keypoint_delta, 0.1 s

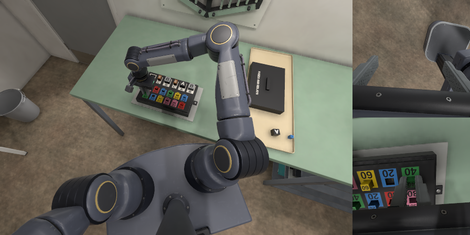R -151 678 438, 1 100 -1, -95 1 32, 13. L -496 387 15, 0 100 0, 94 0 35, 110. Base. Head -15 66. Camera 744, 0 91 40, 100 0 0

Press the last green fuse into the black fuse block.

R500498501513499495487500504 L500500500500501500500500500 B500500500
